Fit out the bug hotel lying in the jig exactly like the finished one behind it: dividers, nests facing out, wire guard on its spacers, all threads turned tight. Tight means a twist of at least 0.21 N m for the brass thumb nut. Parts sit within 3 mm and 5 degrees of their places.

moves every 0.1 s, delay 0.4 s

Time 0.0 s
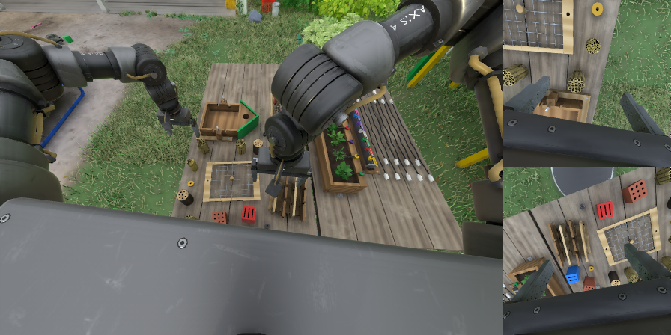C562 R516608295500600500401500513110e567515317 L427641365500600500401500513110e387547326

hold
B500500502
B499500506
B498500513
B497500520
B496500527
L498500499 B495500533
B494500539
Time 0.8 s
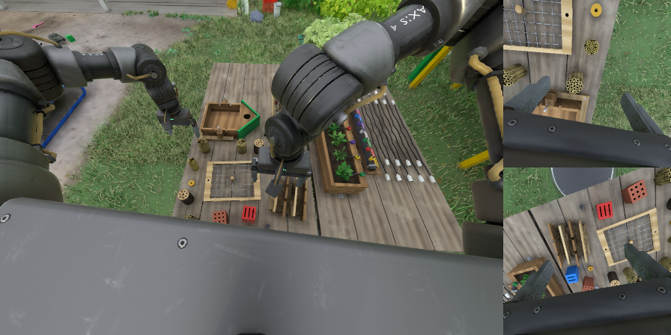C562 R515608295500600500401500513110e567515316 L427641364500600500401500513110e387547327

B493500544
B492500550
B491500555
R499500499 L499499499 B490500560
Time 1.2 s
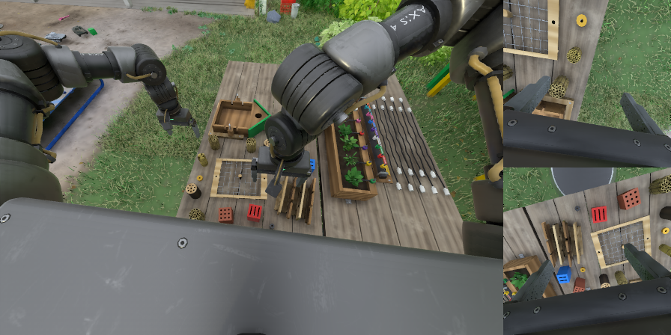C562 R515608295500600500401500513110e569515316 L426641364500600500401500513110e388547328

B490499564
B489499569
B489499571
B488499575
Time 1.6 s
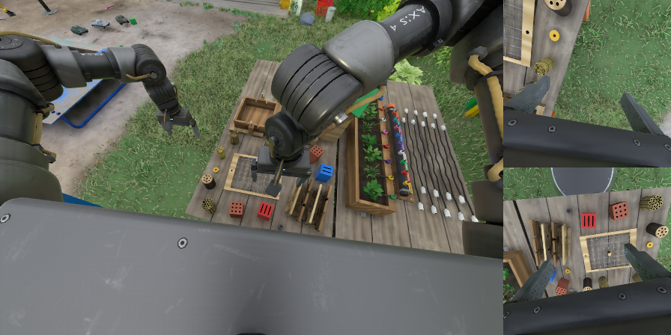C562 R515608295500600500401500513110e569515315 L426641364500600500401500513110e389547329

B488499578
R500499499 B488499579
L500500499 B487499581
L500500499 B487499582
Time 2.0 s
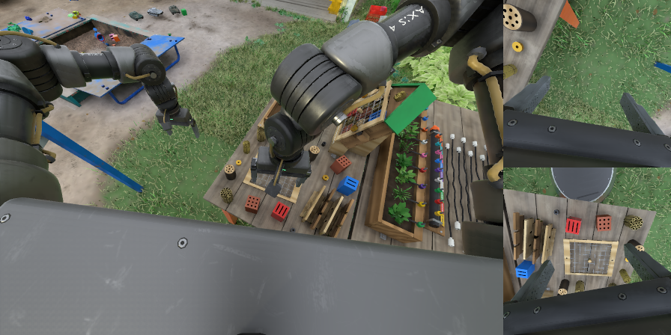C562 R515608295500600500401500513110e570515315 L426641364500600500401500513110e390547330

B487499584
B487499583
R500500500 B486499584
B487499582
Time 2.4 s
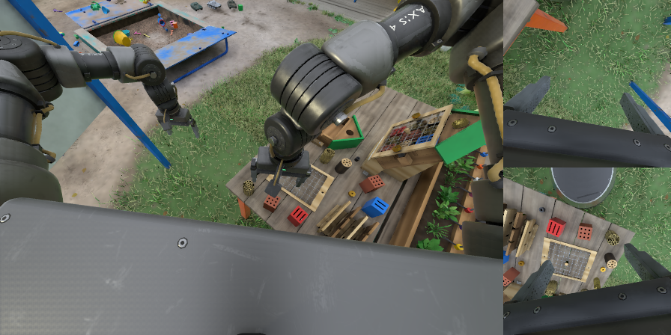C562 R515608295500600500401500513110e570515315 L426641364500600500401500513110e390547330

B487499582
B488499580
B488499576
B488499573
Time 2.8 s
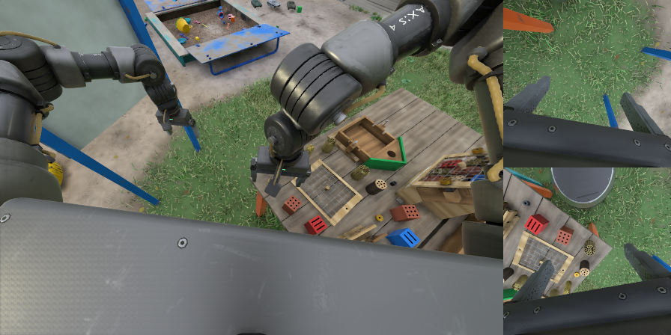C562 R515608295500600500401500513110e567515317 L426641364500600500401500513110e387547326

B489499570
B490499567
B490499563
R501500500 B490499559
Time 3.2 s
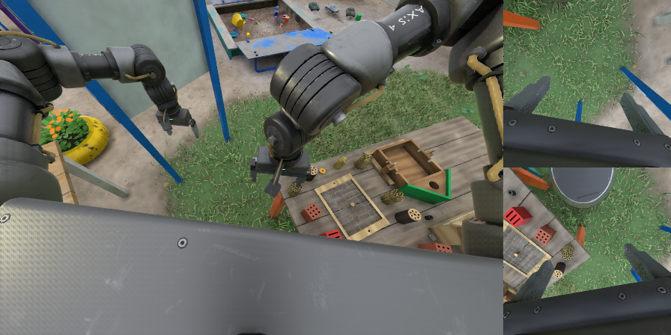C562 R515608295500600500401500513110e570515315 L426641364500600500401500513110e390547330

L501499500 B491499553
B493499547
R502500500 B494499543
L502500501 B494499537
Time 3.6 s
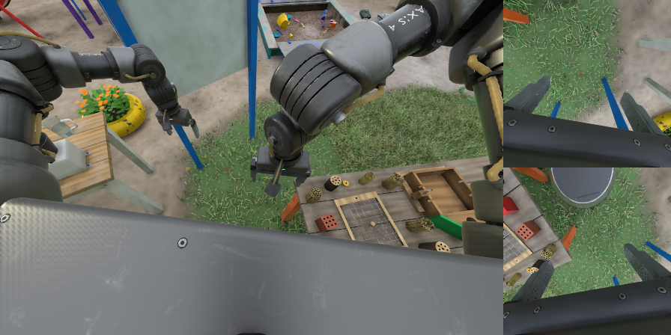C562 R515608295500600500401500513110e567515316 L426641364500600500401500513110e386547326

B495499531
B496499524
B497499518
L502500501 B498500512
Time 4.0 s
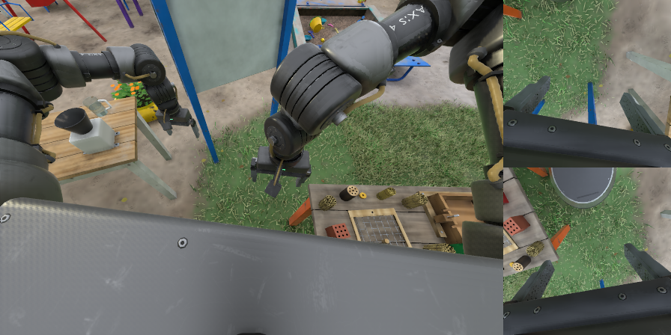C562 R515608295500600500401500513110e569515316 L426641364500600500401500513110e388547328

R502500500
hold
hold
hold
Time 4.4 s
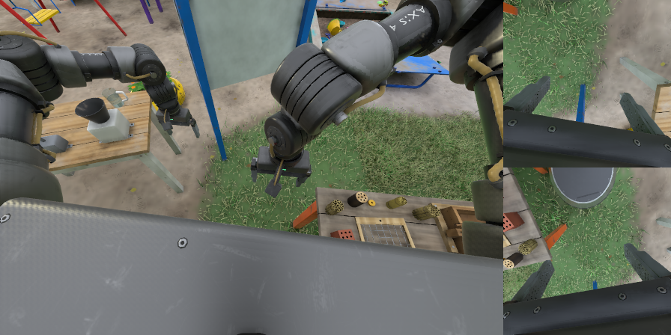C561 R516608296500600500401500513110e567515317 L427641365500600500401500513110e387547327

hold
R513502501500507500500 L513498490500507500500
R527505503500514500500 L527496480500513500500
R537507505500518500500 L537495473500518500500
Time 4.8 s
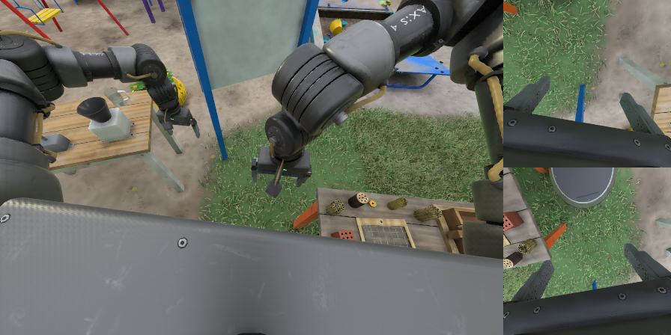C562 R516608295500600500401500513110e567515316 L427641365500600500401500513110e387547326

R539507505500519500500 L540494471500519500500
R538507504500519500500 L540494469500520500500
R536507504500519500500 L539495470500520500500e522494511
R535507505500519500500 L539495470500520500500
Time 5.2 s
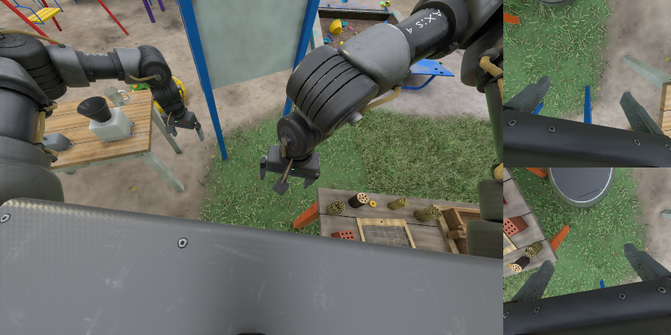C562 R523610296500600500403500525110e574516316 L434640359500600500403500525110e389546327

R536507505500519500500e537498486 L540495470499520500500
R537507505500519500500e534492483 L540495469499520500500e535487512
R537507505500520499500e535497483 L540495469500520500500e539485512
R537507505500520499500e537505482 L539494470500520500500e540490510
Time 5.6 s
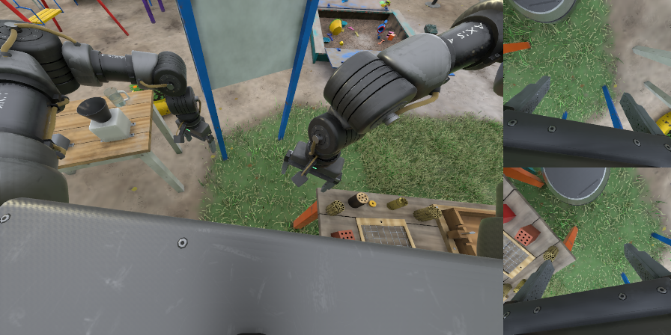C562 R538613298500600500414500551110e590519314 L450638347500600501414500551110e396545331

R536507505500519500500e538508480 L539495470499520500500e541496508
R537506505500519500500 L540495470499520500500e544496507
R537507505500519500500 L540495470500520499500
R537507505500519500500 L540495470500520499500
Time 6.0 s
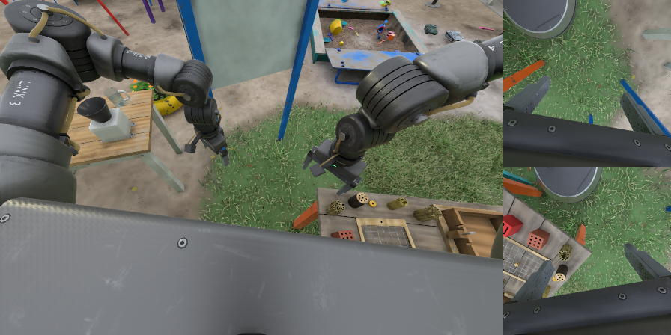C562 R555616301500600500434500575110e609520306 L468635333500600501435499576110e414540337

R536507504500519499500 L539495470500519500500
R536507505500519499500 L539495469500520500500
R537507505501519499500 L539494469500520500500
R536507505501519500500 L539494470499520500500e548494492
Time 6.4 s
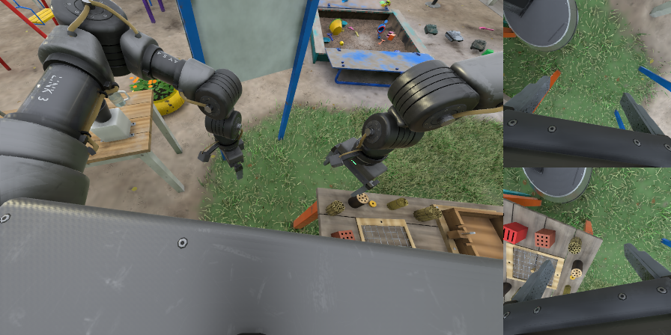C562 R568619302500600499454500589110e621522298 L482634322500600500456500590110e428539338

R536507504500519500500 L538495471499519500500
R536507504500519500500e521506473 L533496475500516500500
R536506505500519500500 L525497480500513500500
R536506506500519499500 L514498489
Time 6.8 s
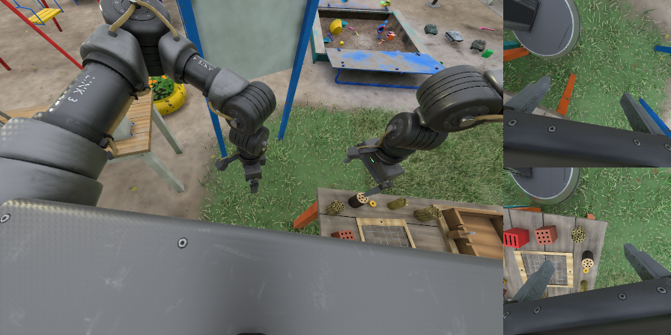C562 R585622305500600500483500599110e637528284 L501631308500600500487500599110e454538336

R536507505500519499500 L504499496500503499500
R535507505500519499500
R535507505500519500500 L499500501
R536507505501519500500
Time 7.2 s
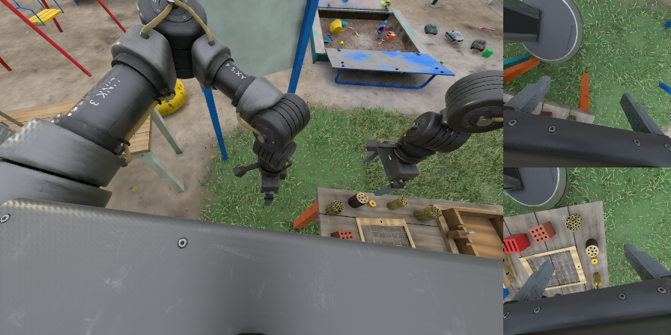C561 R600625307500600500511501599110e644531274 L511630300499600500505500600110e467537333

R536507505501519499500
R533506505500517499500
R526504504500514500500
R514502502500508500500
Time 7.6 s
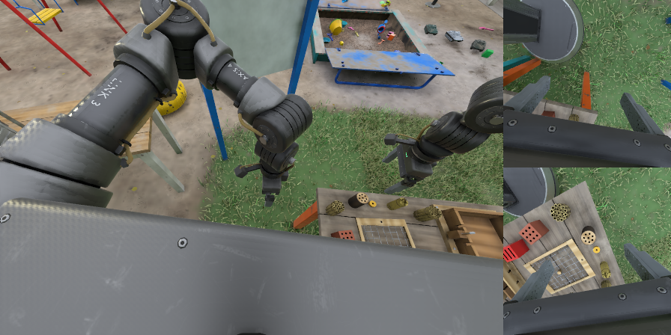C562 R614628308499600499535501594110e649534267 L512630300500600500506500600110e467537332

hold
R500500500
hold
hold
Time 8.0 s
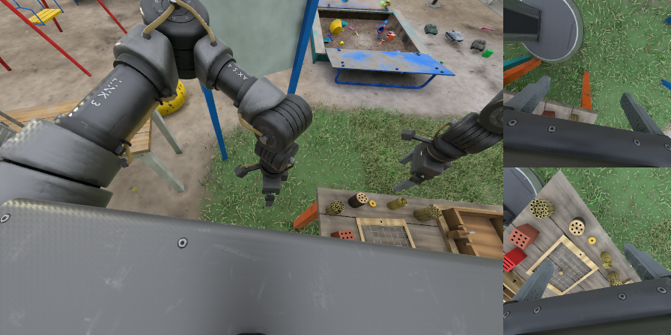C562 R626630310499600500555501583110e651537261 L512630300500600500506500600110e467537332

B503500501
B510500504
B521500508
B533500513
B543501518
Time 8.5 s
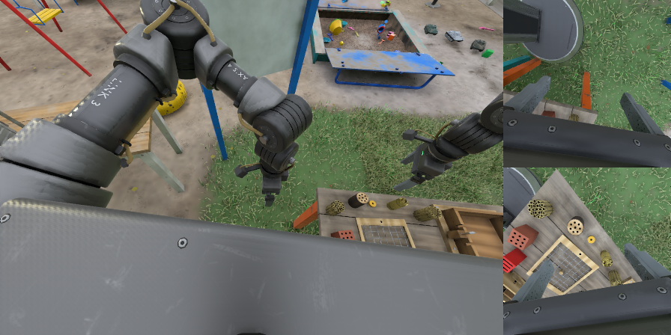C561 R627630310500600500555500583110e651538261 L512630300500600500506500600110e467537332

B551501521
R499500503 B558501522
B563501523
B565502525
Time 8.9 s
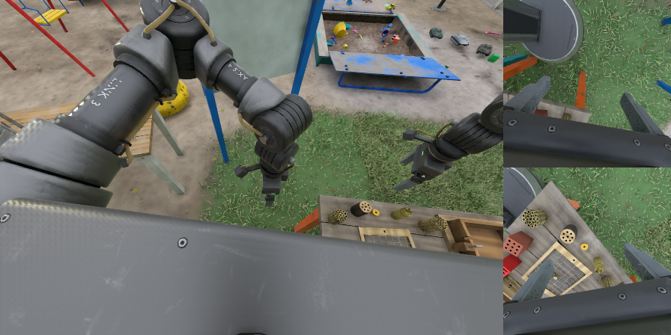C561 R627630311500600500555500583110e651538259 L512630300500600501506499600110e467537332

B565502525
R499500502 B563502522
B561501520
R499499498 B555501519
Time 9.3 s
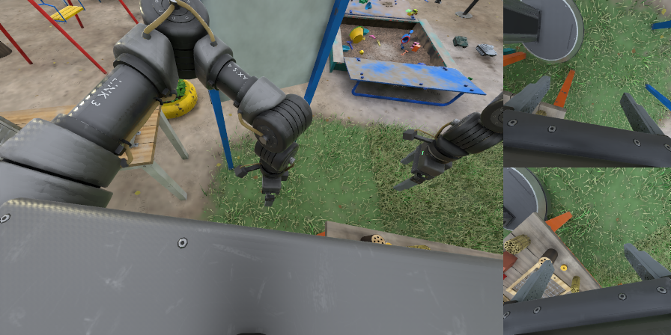C561 R626630310500600500555500583110e651537256 L512630300500600500506500600110e467537330

B547501518
R500499497 B538501515
B529501510
B517500505
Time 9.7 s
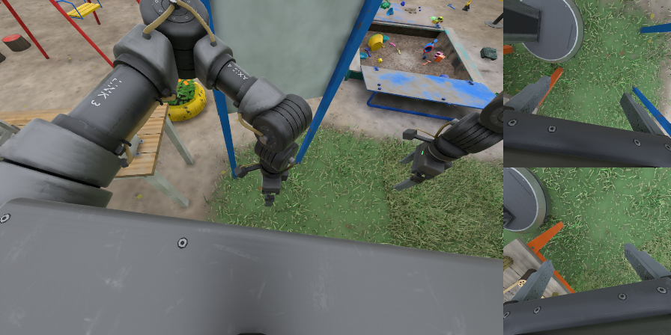C562 R626630310500600499555501583110e651537260 L512630299500600500506500600110e467537332

B507500501
B503500498
B503500494
B507500489
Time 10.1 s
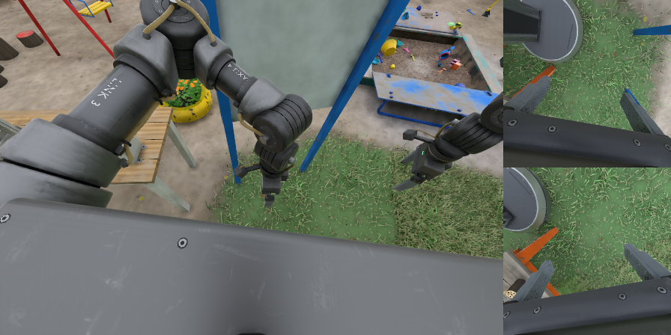C562 R627630310500600499555501583110e651537258 L512630299500600500506500600110e467537330

B511500485
B515500481
B517500477
B520500472
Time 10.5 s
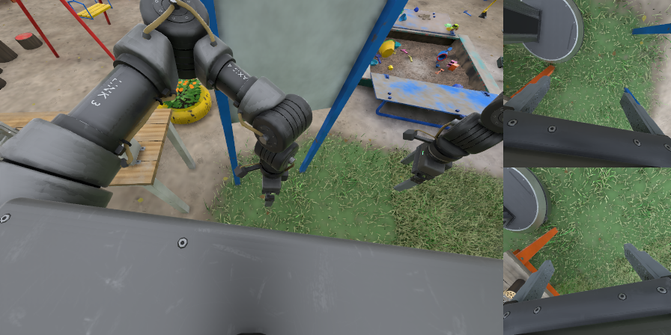C561 R627630311500600500555500583110e651538262 L512630300500600500506500600110e466537333

B523500468
R501500499 B526499464
B529499460
L501501501 B532499458
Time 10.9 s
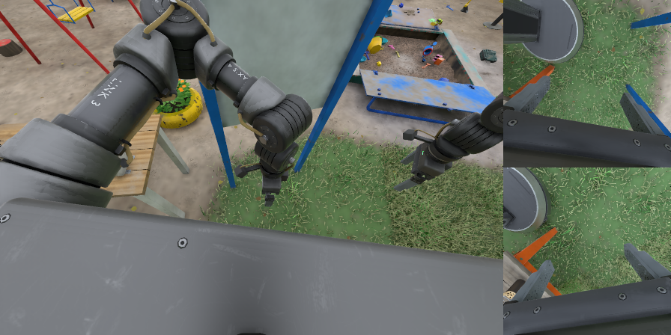C562 R627630310500600500555500583110e651537261 L512630300500600500506500600110e467537332

B534499455
B536499450
B539498446
B542498443
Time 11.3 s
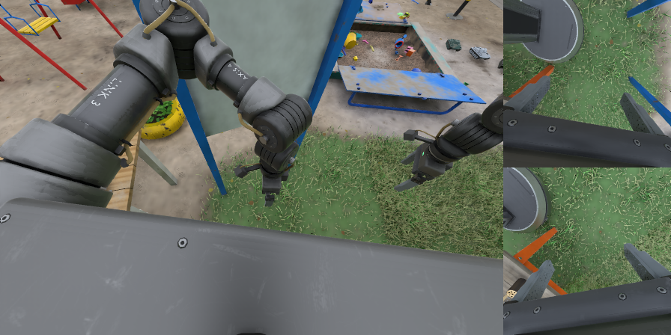C561 R627630310500600500555500583110e651538261 L512630300500600500506500600110e465537330

R501501500 B544498442
L501500501 B546497439
B549497434
B551497432
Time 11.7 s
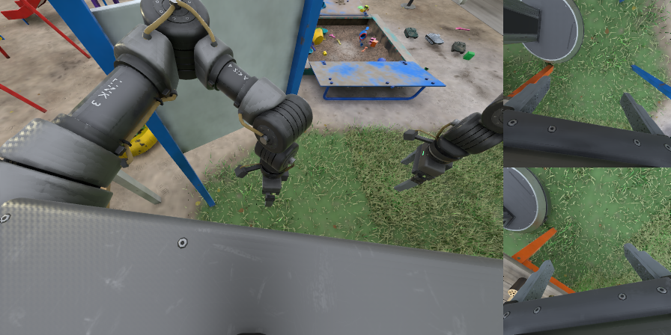C561 R627630310500600500555500583110e651538262 L512630300501600500506500600110e465537330

B552497431
R500500500500501500500 B554496427
R501500500 B555496426
B558496424
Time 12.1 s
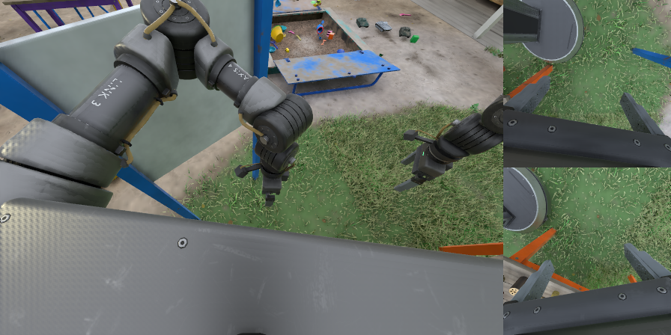C562 R627630310500600500555500583110e652538260 L512630300500600500506500600110e467537332

B559495423
B560495420
B560495421
B561495420
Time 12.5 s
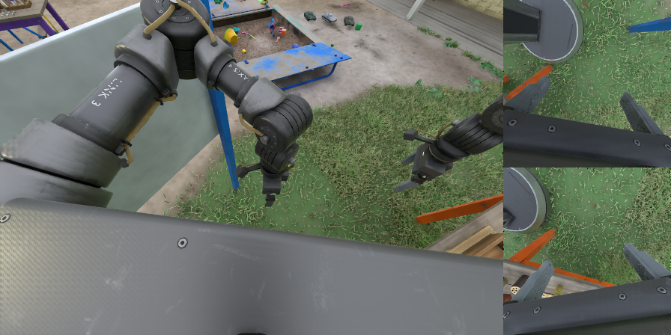C562 R627630310500600500556500583110e652538260 L512630300500600500506500600110e467537332

R500500498 B563494417
B563494418
B564494418
B564494418
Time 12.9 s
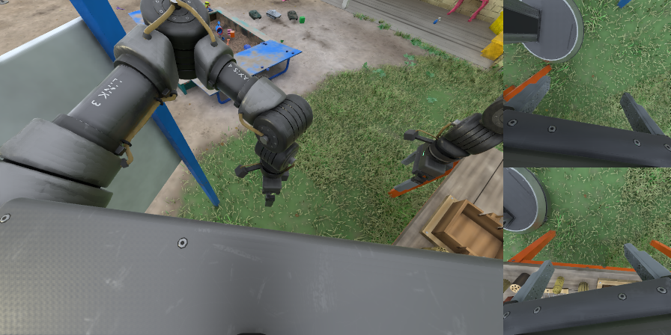C562 R627630310500600500556500583110e650538262 L512630300500600500506500600110e463537328

B565494416
B564494416
B564494415
B563494417
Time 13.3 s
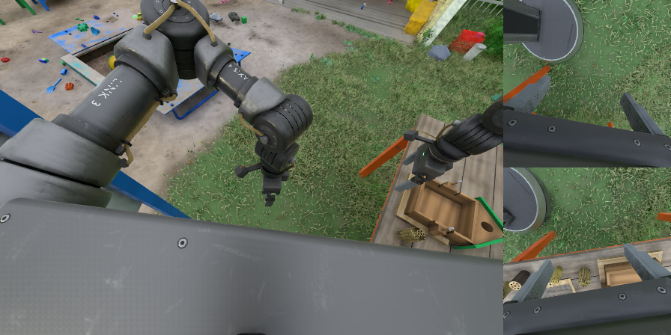C562 R627630310500600500556500583110e650538261 L512630300500600500506500600110e463537327

B563494419
B563494418
B561495421
B561495423
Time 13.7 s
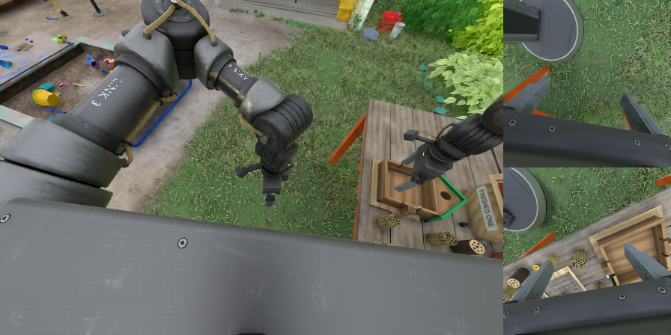C562 R627630309500600499556501583110e650538261 L512630300500600500506500600110e463537328

B561495423
B559495424
B556495428
B555496430
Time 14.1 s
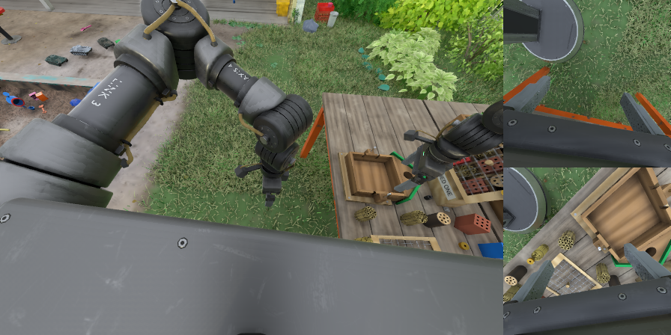C562 R627630310500600500556500583110e650538261 L512630300500600500506500600110e463537328

B554496433
B553496433
B552496435
B550497439
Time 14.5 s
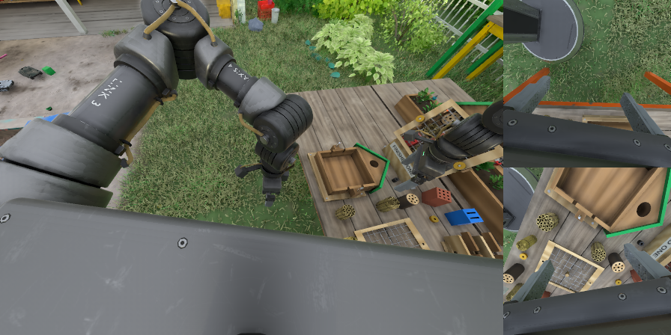C562 R627630309500600499556501583110e650538261 L512630299500600500506500600110e463537328

R500500500 B548497442
B545497444
B543498447
B540498452
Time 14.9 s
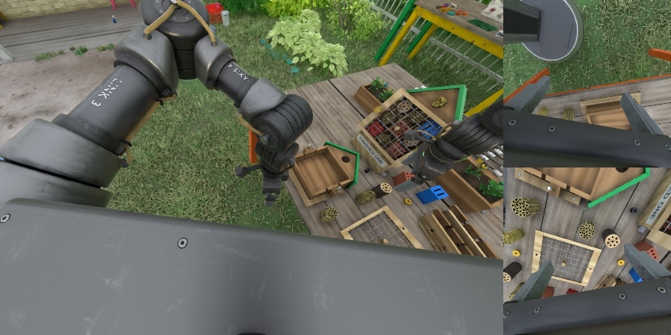C562 R627630310500600500556500583110e652538260 L512630300500600500506500600110e467537332

B537498454
B535498456
B534499460
R500500500 B531499464
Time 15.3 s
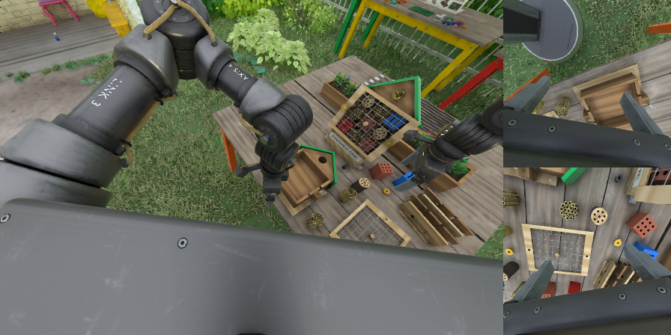C562 R627630310500600500556500583110e652538260 L512630300500600500506500600110e467537332

B527499467
R499499500 B525499470
B522500475
B519500479
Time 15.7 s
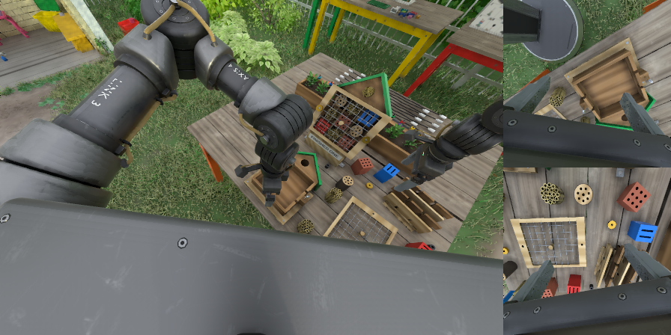C562 R627630310500600500556500583110e651538261 L512630300500600500506500600110e465537330

B516500480
B514500482
R499500500500499500500 L499500499 B510500487
B507500490
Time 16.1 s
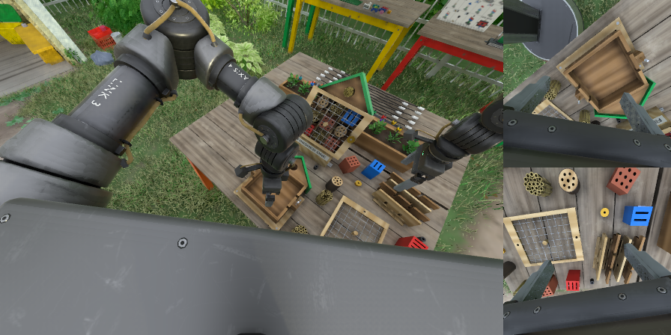C562 R627630310500600500556501583110e651538260 L512630300500600500506500600110e467537332

B504500493
hold
hold
R509510498500502500460 L485504504 B500500500
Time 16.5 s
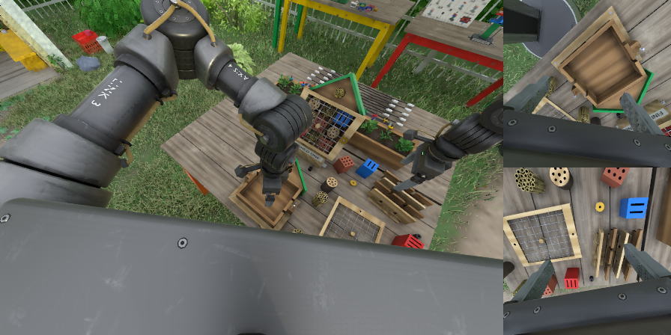C562 R626630310500600499555501583110e651538260 L512630299500600500506500600110e466537332

R519521497500504500460 L470508509
R527531496500506500460 L458512513
R529534497500507500460 L453513515
R532536495500508500460e504522493 L449513515
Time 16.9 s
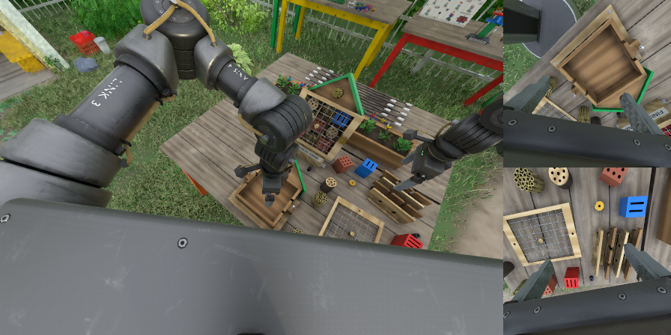C561 R628631310500600500556500583109e652538261 L510631300500600500506500600110e465537333

R532536495501508499460e501521494 L450513515
R532537494501508499470e501518499 L451513515
R531537495501508500500 L450513515
R530538496501507500500 L450514515e444509496
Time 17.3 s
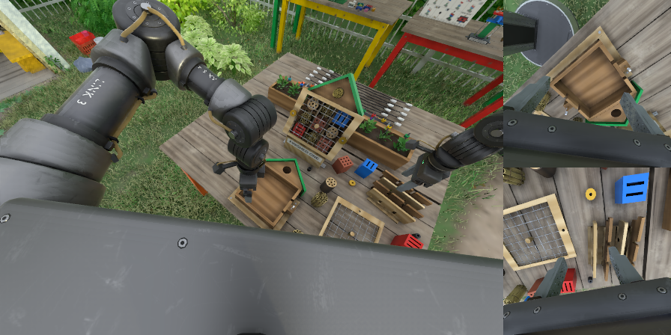C562 R638643309499600499563501578058e653543258 L494635305501600500506500600110e452540337

R528536497501507499500 L450514515e444507493
R522531497500506499500 L450513515
R514523497500505500500 L450513515
R506513498 L450514515
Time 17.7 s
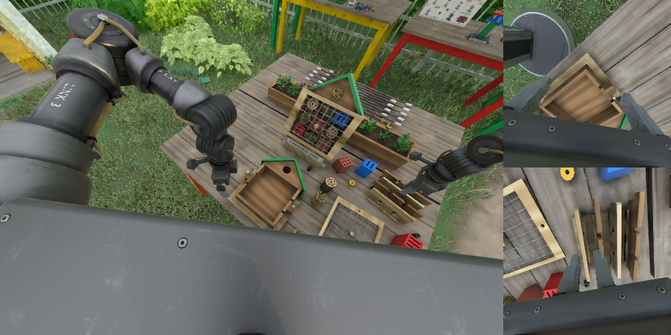C562 R651659307499600500571501570021e653551258 L473640312501600500506500600110e428545339

R502504500 L450514515
R500501500 L451516515
L453517514e457504475
L462517511e468505479
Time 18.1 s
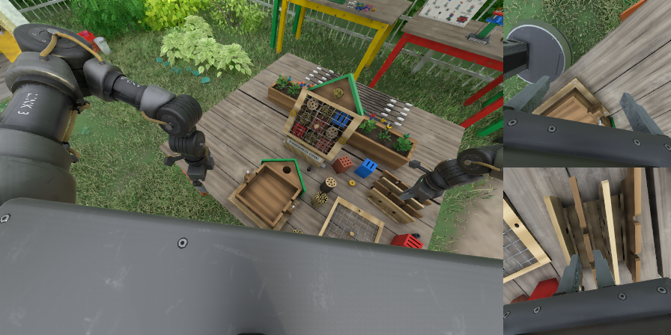C562 R659671305500600499577501564021e651558261 L453646318501600500506500600110e404548334

L474515508
L486510504
hold
hold
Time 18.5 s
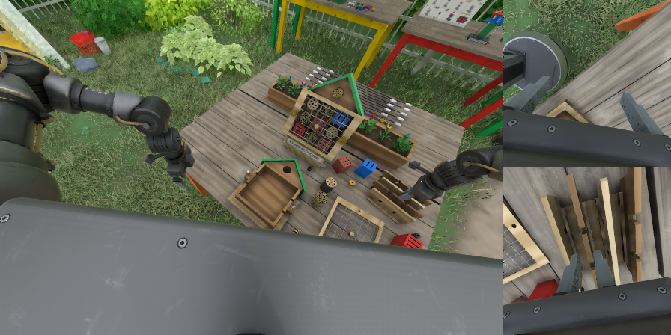C562 R660671305500600500577500564021e651559262 L433653324501600500506500600110e383551324

L501500500
hold
R500506501
R500518501
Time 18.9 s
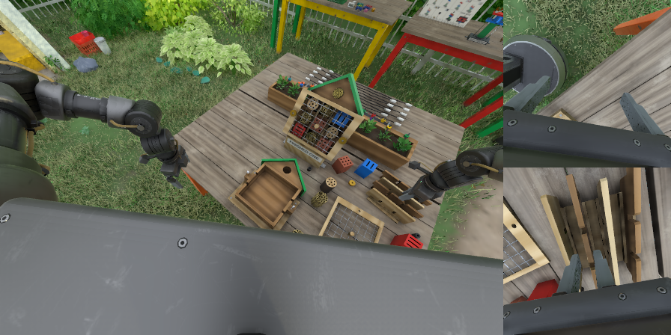C562 R660672305500600500577500564021e651559261 L428657325501600500506500600110e377553320

R500526501
R500527500
R500520501
R500509500
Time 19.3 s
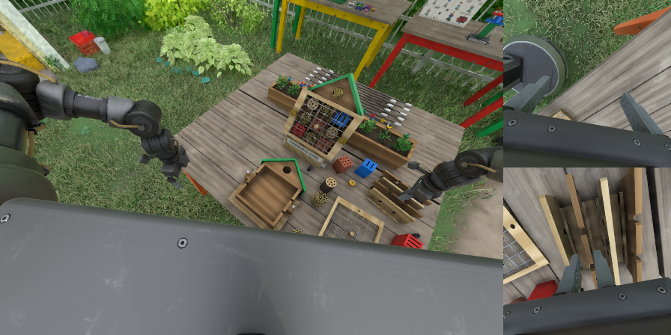C561 R660675306500600500577500564021e650561263 L428657326501600500506500600110e377554320

hold
hold
R500499500501500500479
hold
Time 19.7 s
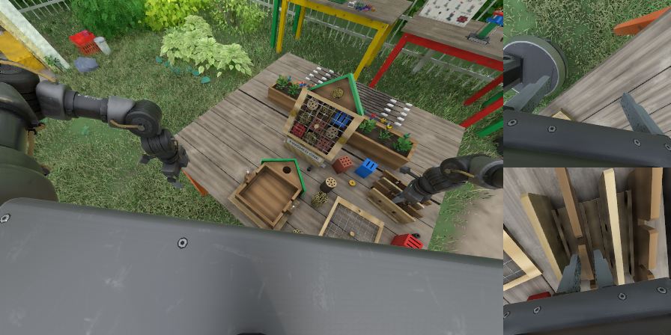C562 R660683306500600499577501564021e648566266 L428657325500600500506500600110e377553320

hold
hold
R500495500
R500486500
